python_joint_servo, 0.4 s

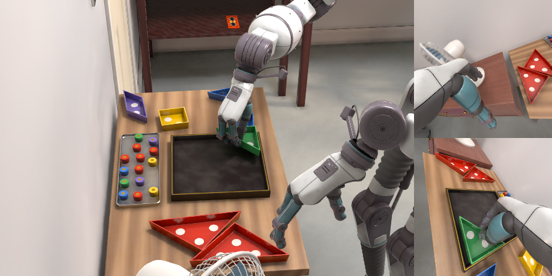R joints 10 46 -26 121 34 -67 16, 483 -218 56, -9 -3 -100, 90 42 -10, 0, tips 21 50 153, 29 68 154, 5 68 154. L joints 34 61 -32 123 41 -75 45, 590 317 247, 0 0 -100, -100 0 0, 119, tips 21 13 152, 30 -130 154, 6 -130 154. Torso joints 569. Base. Camera 1117 1041 1132, -31 -73 -61, -91 40 -1
right.servo_j([0.171, 0.798, -0.458, 2.115, 0.599, -1.170, 0.286])
right.gripper.move(0.000)
right.move_thumb(0.021, 0.050, 0.153)
right.move_index(0.029, 0.068, 0.154)
right.move_middle(0.005, 0.068, 0.154)
left.servo_j([0.586, 1.065, -0.560, 2.141, 0.718, -1.315, 0.792])
left.gripper.move(0.119)
left.move_thumb(0.021, 0.013, 0.152)
left.move_index(0.030, -0.130, 0.154)
left.move_middle(0.006, -0.130, 0.154)
torso.move(0.569)
base.move(0.000, 0.000, 0.000)

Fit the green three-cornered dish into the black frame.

right.servo_j([0.160, 0.789, -0.467, 2.091, 0.584, -1.142, 0.277])
right.move_thumb(0.024, 0.072, 0.144)
right.move_index(0.029, 0.054, 0.148)
right.move_middle(0.006, 0.061, 0.151)
